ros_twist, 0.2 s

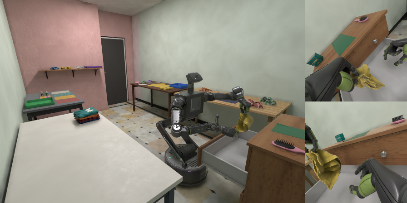R 504 16 758, -1 86 -51, 98 10 15, 21, tips 15 22 124, 15 72 125, 7 43 74, -9 41 66, -22 39 59. L 496 168 888, 1 1 -100, -98 21 -1, 0, tips 6 -40 122, 17 -56 125, 7 -45 63, -10 -43 56, -22 -42 51. Base. Camera 1049 -1215 1370, -79 55 -27, 58 81 -2

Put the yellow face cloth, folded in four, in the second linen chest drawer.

right_twist: {linear: {x: 0.006, y: 0.046, z: 0.017}, angular: {x: 0.27, y: 0.24, z: -0.37}}
right_gripper: {position: 0.021}
right_thumb: {thumb_x: 0.000, thumb_y: 0.000, thumb_z: 0.000}
right_index: {index_x: 0.000, index_y: 0.000, index_z: 0.000}
right_middle: {middle_x: 0.000, middle_y: 0.000, middle_z: 0.000}
right_ring: {ring_x: 0.000, ring_y: 0.000, ring_z: 0.000}
right_little: {little_x: 0.000, little_y: 0.000, little_z: 0.000}
left_twist: {linear: {x: -0.003, y: 0.013, z: 0.033}, angular: {x: -0.01, y: 0.00, z: 0.45}}
left_gripper: {position: 0.000}
left_thumb: {thumb_x: 0.000, thumb_y: 0.000, thumb_z: 0.000}
left_index: {index_x: 0.000, index_y: 0.000, index_z: 0.000}
left_middle: {middle_x: 0.000, middle_y: 0.000, middle_z: 0.000}
left_ring: {ring_x: 0.000, ring_y: 0.000, ring_z: 0.000}
left_little: {little_x: 0.000, little_y: 0.000, little_z: 0.000}
cmd_vel: {linear: {x: 0.000, y: 0.000}, angular: {z: 0.00}}
